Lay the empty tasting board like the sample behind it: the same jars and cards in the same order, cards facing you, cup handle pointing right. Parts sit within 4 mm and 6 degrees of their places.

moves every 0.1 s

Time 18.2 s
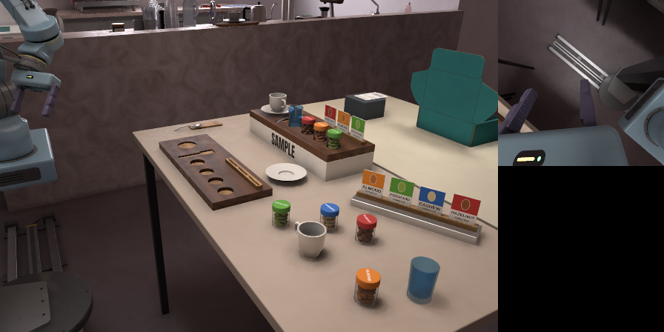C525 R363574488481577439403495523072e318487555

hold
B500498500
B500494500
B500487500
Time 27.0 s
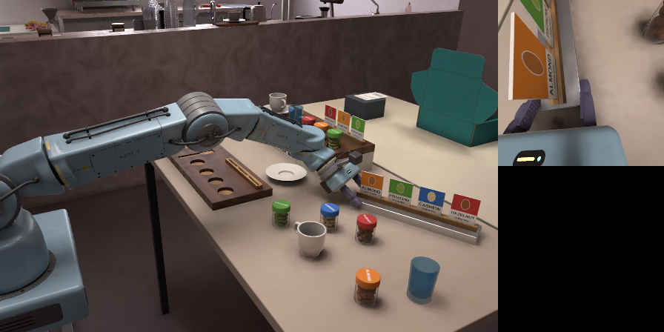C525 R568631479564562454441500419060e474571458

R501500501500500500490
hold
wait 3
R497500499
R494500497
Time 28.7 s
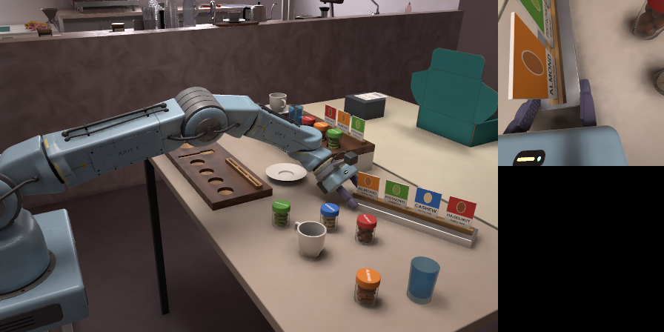C525 R565631478561562450437500422059e473568458

R491500495500510500500
R491500495500511500500
R490500495500511500500
R490500495500511500500
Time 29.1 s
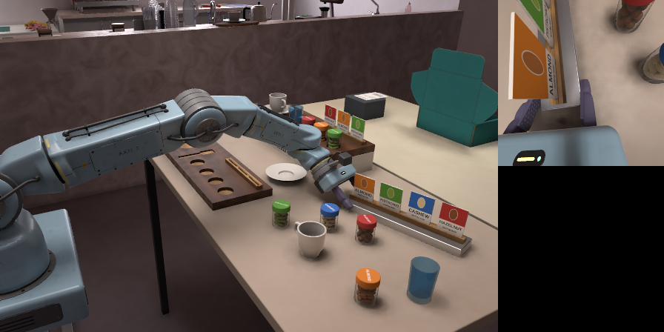C525 R561631476554562443428500431059e472570461

R490500495500511500500
R490500495500511500500
R490500495500511500500
R491500496500510500500
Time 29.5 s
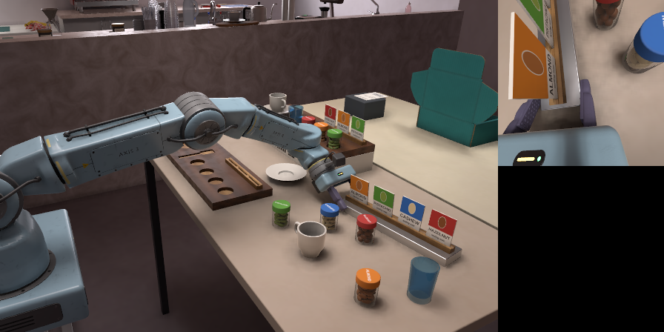C525 R557631475545562436418500442059e472572463

R493500497500509500500
R494500498500507500500
R495500498500505500500
hold
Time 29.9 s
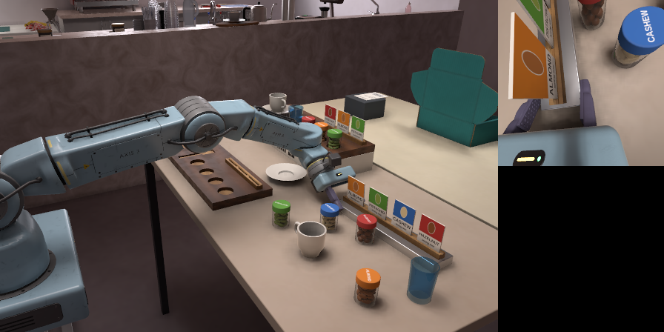C525 R555631474540562432414500450059e471574464

hold
hold
R499500500500502500512
hold
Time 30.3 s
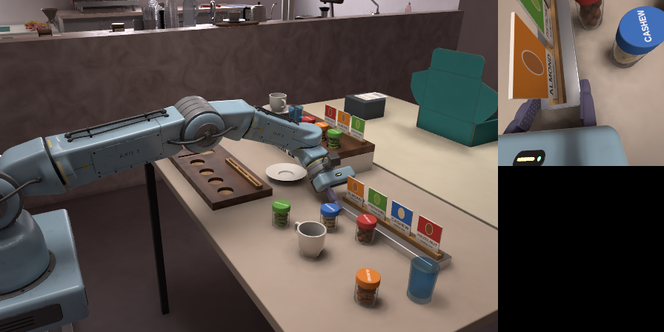C525 R555631474539562432413500450061e471575464

hold
hold
R498492499
R496480498
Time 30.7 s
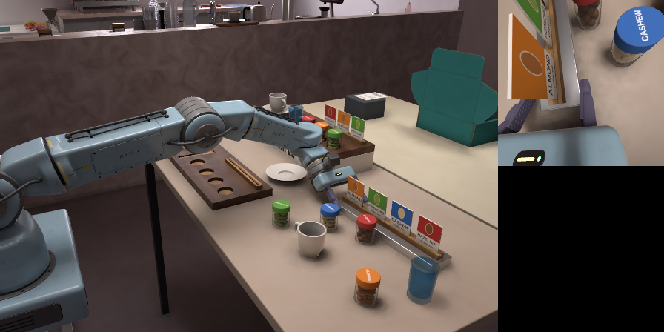C525 R554630474538562431413500451072e471574464

R496464497
R498453498
R497452497503499501500e495461487
R490463495508497502500e495450474
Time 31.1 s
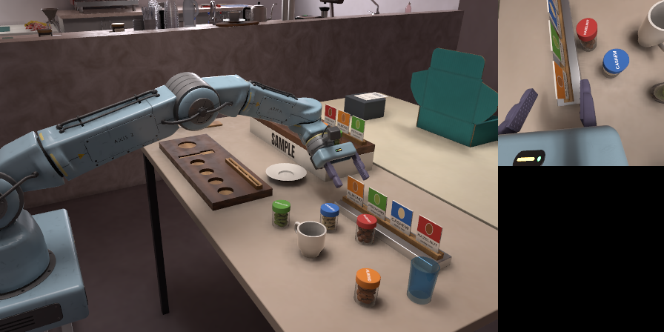C525 R553615473539562432413500451072e469559461

R484475490513495503500e494443463
R479489490517493504500
R478496489518493504500
R478498489518494504500
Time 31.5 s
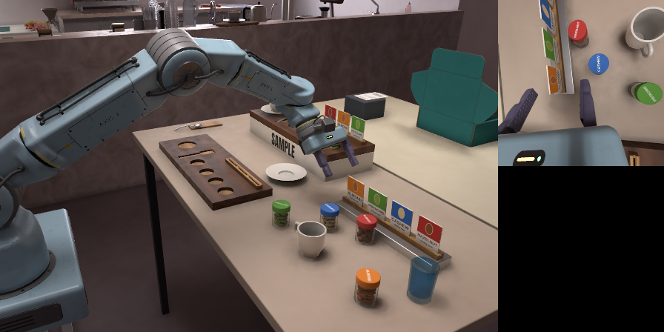C525 R545606468541578452418508444072e466536443

R478499490519494504500
R478499489519493504500
R477498488518493504500
R477497489518493504500
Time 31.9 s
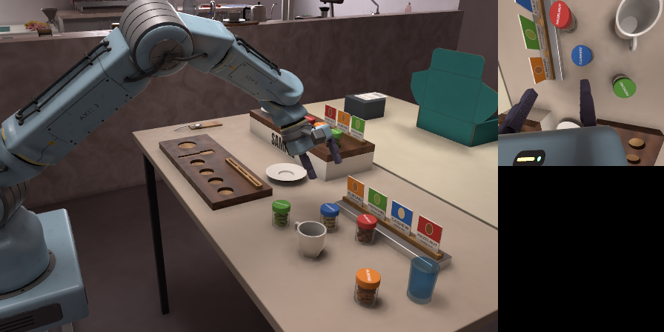C525 R535605463540589479423520439072e461523423

R478497490519494504500
R478497489519494504500
R478498489518493504500e490495449
R478497489518493504500
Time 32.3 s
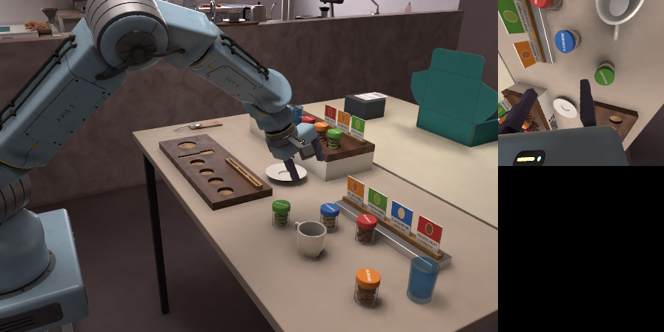C525 R526604460536593505428531438072e456518403

R479497488519493504500
R478496488519493504500
R481496489517494504500
R485497492513495503500
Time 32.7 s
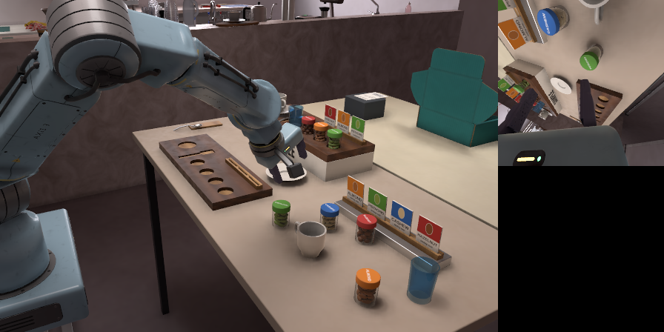C525 R516602455529590533432543441072e451520382

R490498495510502505500
R496500497508513508500
R500501499509525513500
R501501500511535518500
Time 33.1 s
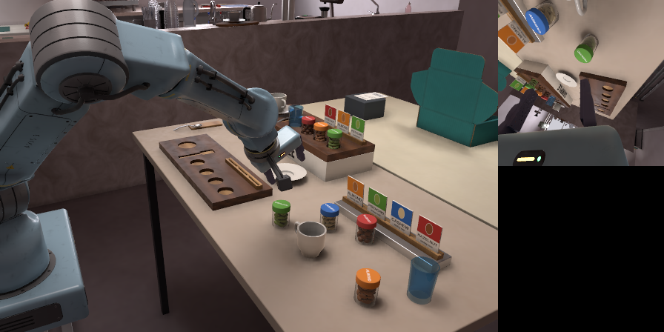C525 R512602453525587543422545455072e450521376

R500500500512541521500
R500500500512543522500
R500500500512544522482
R501500500512544522500
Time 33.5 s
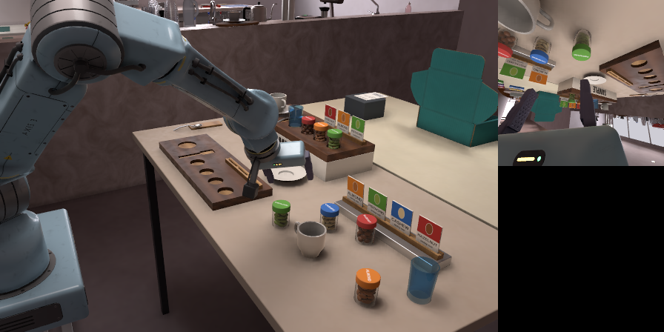C525 R512602453525587543405514527069e447516383

R500500500512544522500
R500500500513544522500
R500500500513544522500
R500500500512543522500e497493513
